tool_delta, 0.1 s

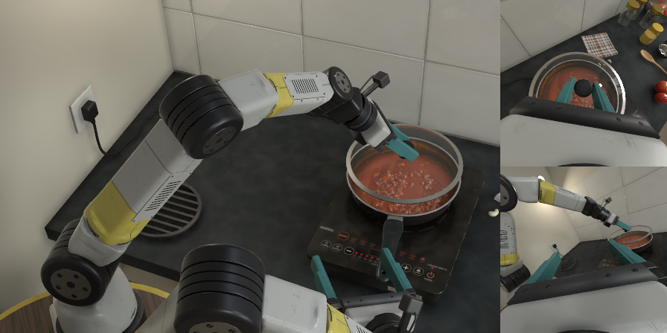R 92 1069 881, -24 7 97, 96 17 22, 110. L 242 1188 1278, 64 75 17, 26 0 -97, 39. Camera 2240, -5 69 72, 100 7 0

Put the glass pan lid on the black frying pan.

R500500500500500500500 L500499499500500500490
